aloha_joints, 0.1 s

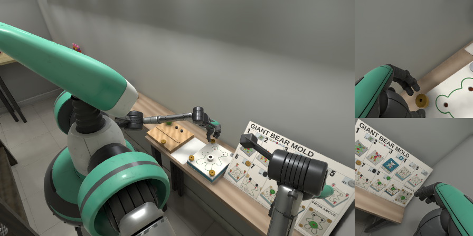R joints 2 66 46 128 78 -106 20, 338 -401 369, 0 0 -100, 100 0 0, 96, tips 15 -12 123, 21 106 124, 4 106 125, -13 107 122, -28 104 102. L joints 43 21 -48 93 14 -84 53, 555 79 87, 0 0 -100, -99 -14 0, 32, tips 15 -23 125, 24 -70 125, 6 -70 125, -10 -40 66, -21 -39 60. Torso joints 347. Base. Camera -12 -479 810, 42 68 -60, 83 -55 -3
[0.749, 0.363, -0.836, 1.629, 0.239, -1.473, 0.930, 0.33, 0.015, -0.023, 0.125, 0.024, -0.070, 0.125, 0.006, -0.070, 0.125, -0.010, -0.040, 0.066, -0.021, -0.039, 0.060, 0.035, 1.148, 0.803, 2.232, 1.368, -1.858, 0.348, 1.00, 0.015, -0.012, 0.123, 0.021, 0.106, 0.124, 0.004, 0.106, 0.125, -0.013, 0.107, 0.122, -0.028, 0.104, 0.102, 0.347, 0.000, 0.000, 0.000]

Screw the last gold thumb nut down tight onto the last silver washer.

[0.688, 0.480, -0.799, 1.785, 0.312, -1.464, 0.859, 0.35, 0.015, -0.022, 0.125, 0.024, -0.071, 0.125, 0.006, -0.071, 0.125, -0.010, -0.040, 0.066, -0.021, -0.039, 0.060, 0.036, 1.148, 0.804, 2.235, 1.369, -1.860, 0.351, 1.00, 0.015, -0.012, 0.123, 0.021, 0.106, 0.124, 0.004, 0.106, 0.125, -0.013, 0.107, 0.122, -0.028, 0.104, 0.102, 0.347, 0.000, 0.000, 0.000]
